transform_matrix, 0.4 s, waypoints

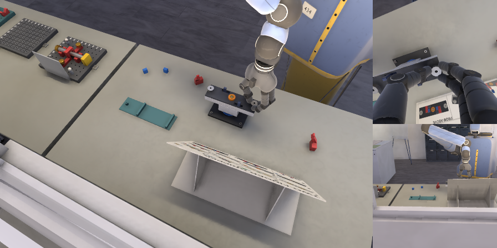R 575 70 969, 1 0 -100, -2 100 0, 13, tips 0 -18 176, 15 17 178, -15 16 178. Base. Camera 1088 376 1746, -29 -44 -85, -77 63 -6
matrix: -1.000 -0.024 0.012 0.575 -0.024 1.000 0.001 0.070 -0.012 0.001 -1.000 0.969; gripper: 0.013; thumb: 0.000 -0.018 0.176; index: 0.015 0.017 0.178; middle: -0.015 0.016 0.178
base: 0.000 0.000 0.000

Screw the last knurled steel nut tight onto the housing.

matrix: -0.739 0.673 0.014 0.574 0.673 0.739 -0.003 0.071 -0.012 0.007 -1.000 0.968; gripper: 0.000; thumb: 0.000 -0.011 0.173; index: 0.015 0.011 0.176; middle: -0.015 0.011 0.176
